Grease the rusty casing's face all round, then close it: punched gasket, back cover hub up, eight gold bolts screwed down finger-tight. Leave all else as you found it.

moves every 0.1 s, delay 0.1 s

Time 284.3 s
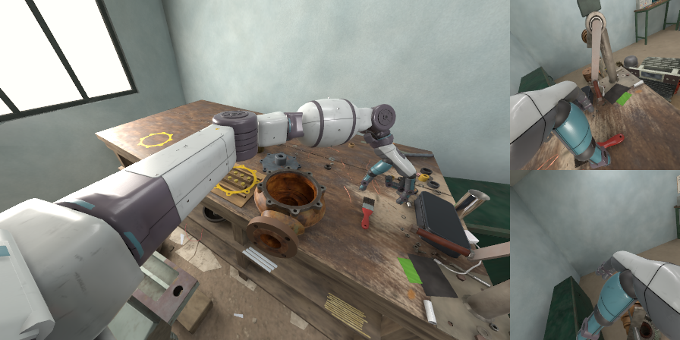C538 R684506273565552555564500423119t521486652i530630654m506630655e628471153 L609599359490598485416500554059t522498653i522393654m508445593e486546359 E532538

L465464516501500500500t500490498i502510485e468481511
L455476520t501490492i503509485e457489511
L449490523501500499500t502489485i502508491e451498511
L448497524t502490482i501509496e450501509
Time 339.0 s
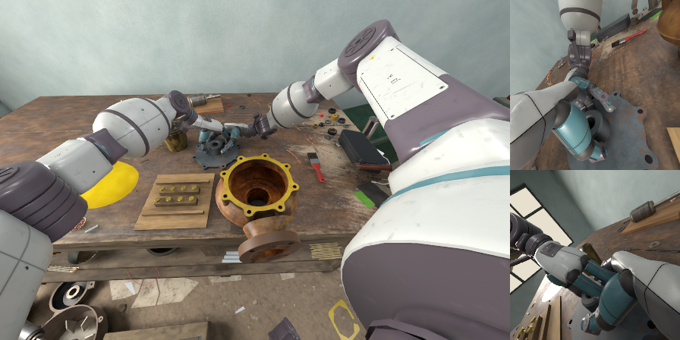C548 R458627408435537434429500571084t521505653i530610654m506610654e571531372 L454629406500600500414500450074t521489653i530395655m506395654e408560288 E462548

Rt500506500i500494500m500495500 Lt500494500i500504500m500505500
Rm500495500 Li500504500m500505500
Rt500505500i500494500m500495500 Lt500496500i500505500m500505500
Rt500505500i500495500m500495500 Lt500496500i500505500m500505500
Ri500495500m500495500 Li500505500m500505500
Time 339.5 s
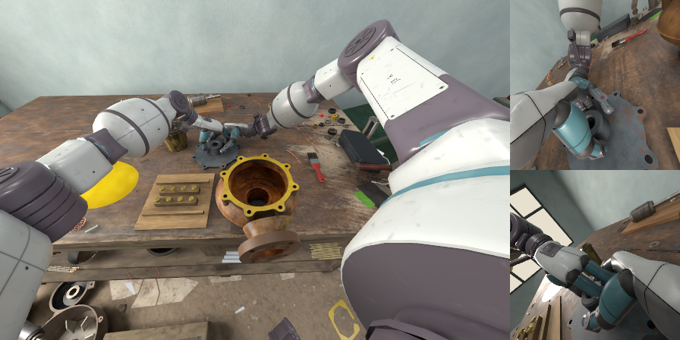C548 R458627408435537434429500571071t522512653i530603654m506604654e571531372 L453629406500600500414500450063t522484653i529400655m506401654e408560288 E462548

Rt500504500i500495500m500495500 Lt500501500i500505500m500505500
Rt500504500i500495500m500495500 Li500501500m500505500
Rt500504500i500501500m499500500 Lt500493499i500504499m500502499
Rt500504500i500501500m500501500 Lt501479497i500511498m500504498
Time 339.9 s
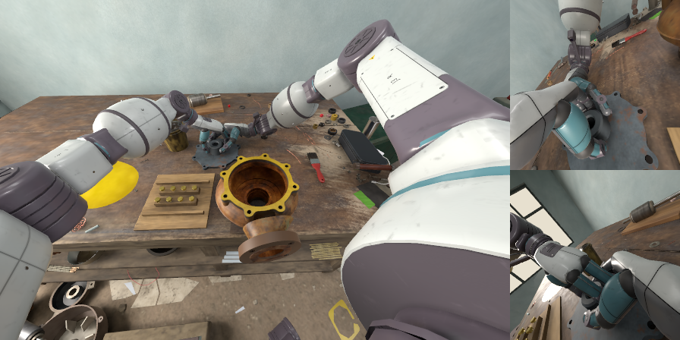C548 R458627408434537434429500571062t522517653i530599655m506599655e571531372 L454629406500600500414500450059t522484653i529404655m506405655e408560288 E462548

Rt500504500 Lt502467493i500519496m500508497
Rt500510499i500491499m500494499 Lt502465493i500521496m500510498
Rt501522497i500482498m500489498 Lt502465492i500523495m500512497
Rt502532493i500476496m500486497
hold
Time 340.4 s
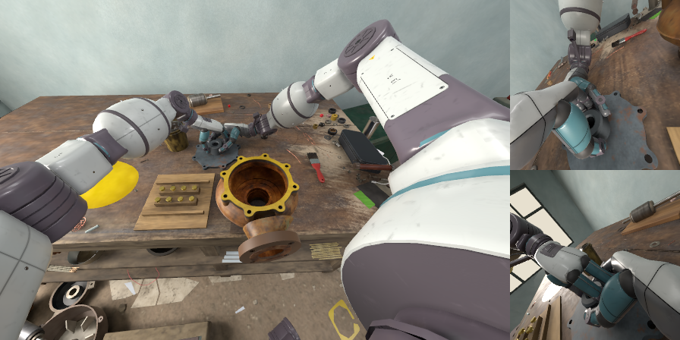C548 R458627408435537434429500571057t522520653i530597654m506598654e571531372 L453629406500600500414500449055t522480653i530405654m505406654e408560288 E462548

Rt503534492i499477496m501486497
R501498500 L501497500
R501494500 L501493500
R501490500 L501489500
R501486500 L501485500
R501482499e508493498 L500481499
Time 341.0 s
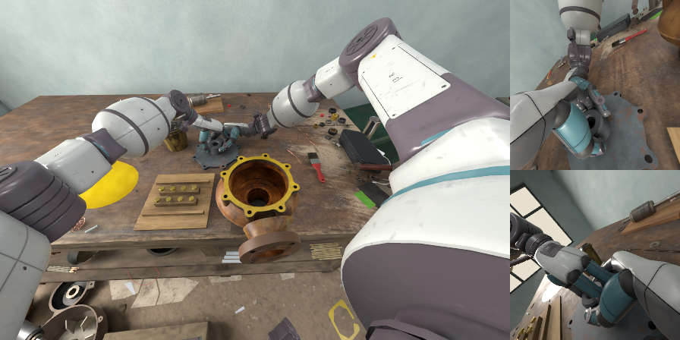C548 R458626407435538434429501571057t520521653i529597654m505598654e572529371 L454628405500600500414500449055t522480653i530405654m505406654e408559287 E462548

R501481498 L500480498
R501483498 L501479497
R501489499 L501485497500501500500
hold
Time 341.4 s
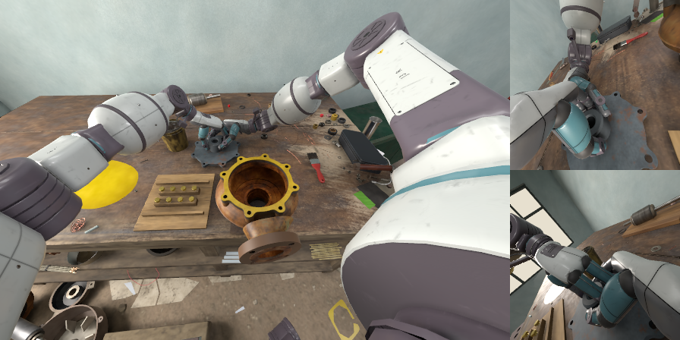C548 R458621407434537434429501571057t519521653i529597654m505598654e574527370 L454623405500600500414500449055t522480653i531405654m505406654e406557287 E462548

hold
hold
R502488499 L501485498
R502480498t506534492 L501477497
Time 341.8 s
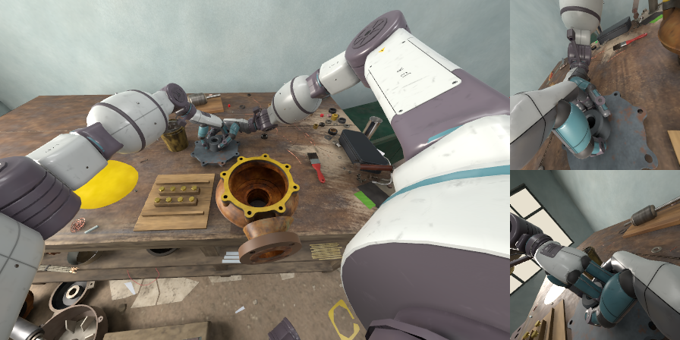C548 R458621407434537434429501571057t520520653i529597654m505598654e574527370 L454623405500600500413500450054t522480653i531405654m505406654e407556287 E462548

R501469498 L501466497
R502463497 L501460497e495480500
R502457498 L500454497e495476501
R502455498 L500452497e496475501
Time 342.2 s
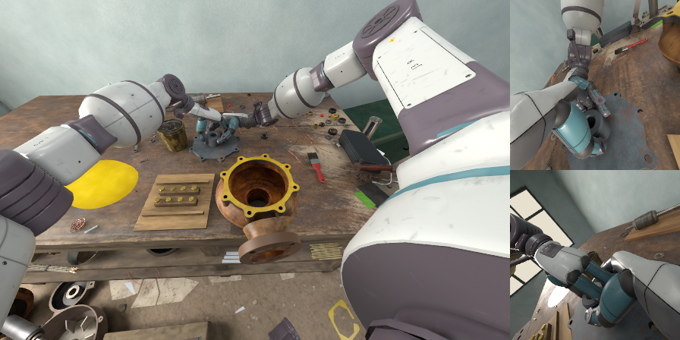C548 R458610407434537435430501571057t520521653i529597654m505598654e578518368 L454612405500600500413500450054t522480653i531405654m505406654e405550287 E462548

R502455498 L501451497500500500500e496474499
R503455497 L501452496e497476500
R505455493 L503453492e494476497
R507456489 L506453488500499500500e490476493
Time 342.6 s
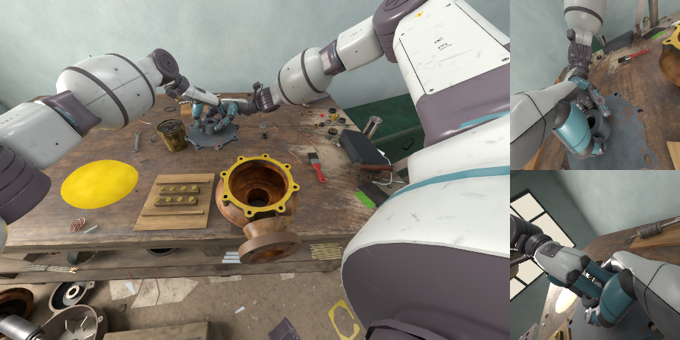C548 R458594407434537435430501571057t520520653i529597654m505598654e583508365 L454596405500600500413500450054t522480653i531405654m505406654e403541287 E462548

R512459482501498500500t507534492m500486497 L510457481e486477490
R516464477 L514462475500499500500e483479487
R520471471500497501500 L517469469500499500500e479482483
R522479468 L520476466500498500500e479485483
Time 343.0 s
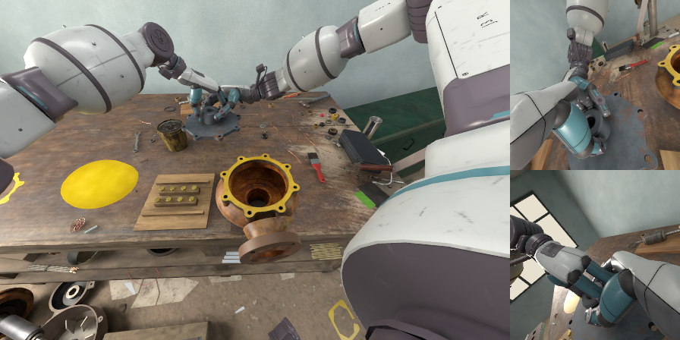C548 R462580400435538434429500570057t520520653i529597654m505598655e593499359 L459582398500600500414500449054t521480653i531405654m505405654e397533282 E462548

R524487465500497500500 L521485464e479489482
R524491465e526489484 L521489463500498499500e480489482
R524494464500497500500e520486485 L521493462500498499500e481490483
R524495464500497500500e521489484 L521493462500498500500e484490484
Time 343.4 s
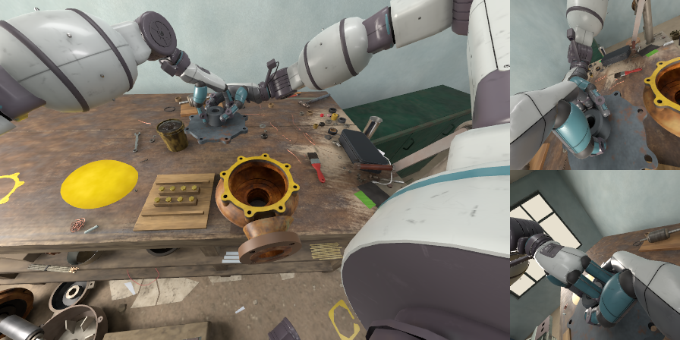C548 R471576387437537432427500568057t520520653i529597654m505598655e604496353 L467578384500600500416500446054t521479653i531404654m505405654e388528275 E462548

R525496464500497500500e524494484 L521494462500498500500e485490486
R525496464500497500500e521490483 L522495462500498499500e487489486
R526496464501497500500e515484483 L522495462500498499500e488488486
R525496464501497500500e515485483 L521495462500498500500e489488489
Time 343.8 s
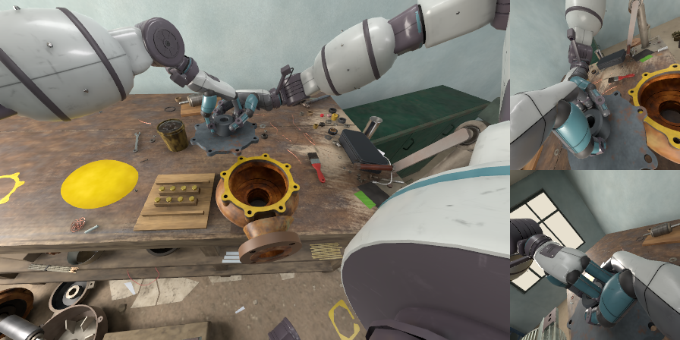C548 R480576372438537430425500566057t520521653i529597655m505598655e614492346 L476577370500600500417500444054t521479653i531404655m505405654e383524269 E462548

R525496464500497500500 L520495462500498500500e492487489
R525497465500497500500 L521495462500498499500e493488490
R526497465500497500500t504534492 L521496463500498499500e494488491
R525497465500497499500 L521496463500498500500e495488492
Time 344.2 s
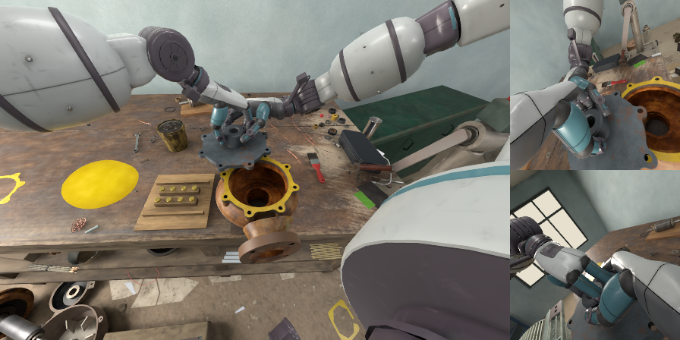C548 R489576358440537429423499564057t520521653i529597655m505598655e622490338 L486578356500600500419500441054t522479653i531404655m505405654e381520266 E462548

R525496465500497499500 L521495463500498500500e497485493
R525496465500496500500 L520494462500498499500e498483494
R525497466 L520495463500498499500e498486495
R524498468500497500500 L519497465500498500500
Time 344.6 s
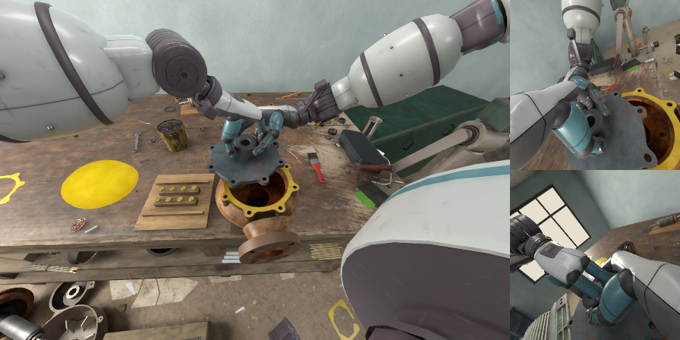C548 R498576344443537427421500562057t519521653i529597655m505598655e628485330 L495577342500600500421500439054t522478653i531403655m505404654e380514264 E462548

R521499474 L516497471
R517503480500497499500 L512502477500499499500e501492498
R510507489 L506505486
R506508496 L501507494
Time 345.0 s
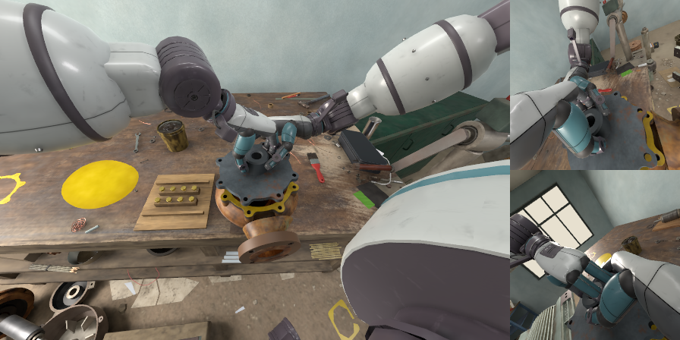C548 R504577334445537426420500560057t519521653i529597655m505598655e630483327 L501579332500600500422500438054t522478653i531403655m505404654e380511264 E462548

R503505500 L498504498
R503501501
L499496498500500500500
hold
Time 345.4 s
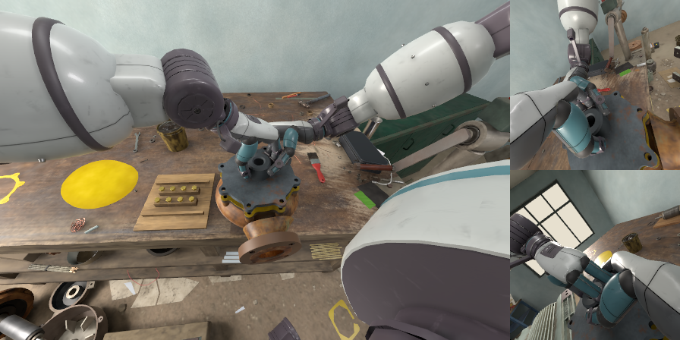C548 R505580333445537425419500559057t519521653i529597655m505599655e631484327 L502581331500600500422500437054t523478653i531402655m505404654e381512264 E462548

hold
hold
hold
R502501501500500499500 L499500499500501499500
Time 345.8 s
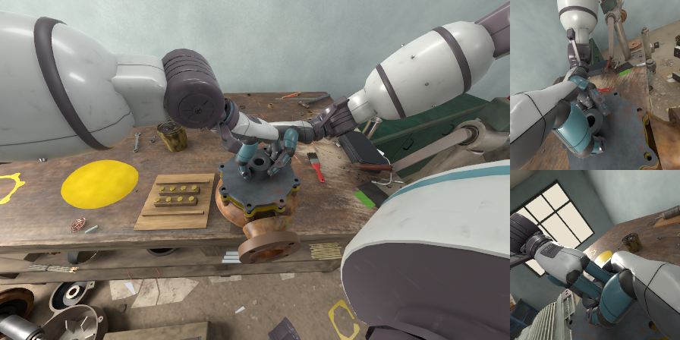C548 R505580333445537425419500559057t519521653i529597655m505599655e630484327 L502581331500600500422500437054t523478653i531403655m505404654e381512264 E462548

R501505500 L500503499500501498500
R501507499501501498500 L500505499
R501505500 L500504500501501498500
R502502499 L500500499
